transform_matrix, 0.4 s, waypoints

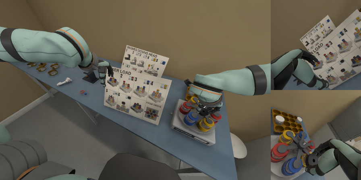R 395 -226 217, 0 0 -100, 30 -95 0, 30, tips 13 14 105, 18 58 105, 4 57 105. L 398 221 323, 0 0 -100, -100 0 0, 58, tips 12 -4 105, 18 -74 106, 3 -74 105. Base. Head 14 42. Camera 120 20 587, 66 17 -73, 23 -97 -2
right matrix: 0.955 0.297 -0.003 0.395 0.297 -0.955 0.004 -0.226 -0.002 -0.004 -1.000 0.217; gripper: 0.030; thumb: 0.013 0.014 0.105; index: 0.018 0.058 0.105; middle: 0.004 0.057 0.105
left matrix: 0.004 -1.000 0.003 0.398 -1.000 -0.004 -0.002 0.221 0.002 -0.003 -1.000 0.323; gripper: 0.058; thumb: 0.012 -0.004 0.105; index: 0.018 -0.074 0.106; middle: 0.003 -0.074 0.105
base: 0.000 0.000 0.000
head: 0.236 0.728

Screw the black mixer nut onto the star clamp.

right matrix: 0.926 0.377 0.002 0.453 0.377 -0.926 -0.004 -0.260 0.001 0.004 -1.000 0.220; gripper: 0.015; thumb: 0.014 0.036 0.100; index: 0.017 0.045 0.102; middle: 0.003 0.049 0.103
left matrix: 0.004 -1.000 0.002 0.398 -1.000 -0.004 -0.002 0.221 0.002 -0.002 -1.000 0.323; thumb: 0.012 -0.003 0.105
